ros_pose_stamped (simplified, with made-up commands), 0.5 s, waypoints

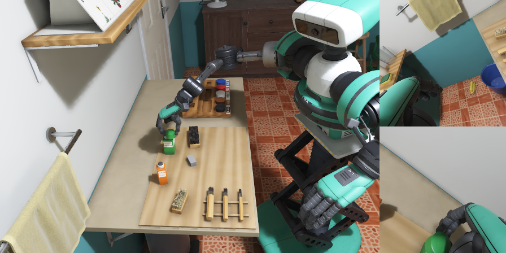R 595 -182 140, 1 1 -100, 93 -38 0, 31, tips 16 23 124, 24 69 125, 7 69 125, -10 42 56, -22 42 51. L 334 419 263, 0 -1 -100, -100 2 0, 96, tips 15 12 123, 21 -106 124, 4 -106 126, -12 -107 122, -28 -104 102. Base. Camera 718 800 857, -17 -80 -58, -96 26 -8
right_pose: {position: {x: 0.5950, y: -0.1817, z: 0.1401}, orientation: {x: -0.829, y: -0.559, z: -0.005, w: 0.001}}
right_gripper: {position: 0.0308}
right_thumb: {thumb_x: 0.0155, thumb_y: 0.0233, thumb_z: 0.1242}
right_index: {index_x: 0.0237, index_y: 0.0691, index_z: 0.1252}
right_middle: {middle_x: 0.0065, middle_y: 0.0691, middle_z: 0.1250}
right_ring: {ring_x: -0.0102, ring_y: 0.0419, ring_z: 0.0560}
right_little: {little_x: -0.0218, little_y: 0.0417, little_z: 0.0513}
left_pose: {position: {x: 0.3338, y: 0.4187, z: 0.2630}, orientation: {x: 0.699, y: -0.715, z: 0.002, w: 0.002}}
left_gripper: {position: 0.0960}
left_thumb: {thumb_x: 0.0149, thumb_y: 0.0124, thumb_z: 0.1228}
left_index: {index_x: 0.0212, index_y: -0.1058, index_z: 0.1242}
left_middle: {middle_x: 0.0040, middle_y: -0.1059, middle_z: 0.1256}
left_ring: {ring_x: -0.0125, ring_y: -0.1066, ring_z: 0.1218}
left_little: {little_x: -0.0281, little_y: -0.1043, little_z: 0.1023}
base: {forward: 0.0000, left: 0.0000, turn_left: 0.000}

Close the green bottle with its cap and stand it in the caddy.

right_pose: {position: {x: 0.6025, y: -0.2230, z: 0.1385}, orientation: {x: -0.828, y: -0.561, z: -0.005, w: 0.001}}
right_gripper: {position: 0.0162}
right_thumb: {thumb_x: 0.0182, thumb_y: 0.0497, thumb_z: 0.1155}
right_index: {index_x: 0.0217, index_y: 0.0550, index_z: 0.1213}
right_middle: {middle_x: 0.0061, middle_y: 0.0563, middle_z: 0.1201}
right_ring: {ring_x: -0.0100, ring_y: 0.0417, ring_z: 0.0565}
right_little: {little_x: -0.0214, little_y: 0.0417, little_z: 0.0511}
left_pose: {position: {x: 0.3345, y: 0.4181, z: 0.2626}, orientation: {x: 0.700, y: -0.715, z: 0.002, w: 0.002}}
left_thumb: {thumb_x: 0.0150, thumb_y: 0.0118, thumb_z: 0.1232}
left_index: {index_x: 0.0212, index_y: -0.1054, index_z: 0.1240}
left_middle: {middle_x: 0.0041, middle_y: -0.1056, middle_z: 0.1256}
left_ring: {ring_x: -0.0124, ring_y: -0.1067, ring_z: 0.1218}
left_little: {little_x: -0.0282, little_y: -0.1043, little_z: 0.1023}
base: {forward: 0.0002, left: 0.0000, turn_left: 0.001}
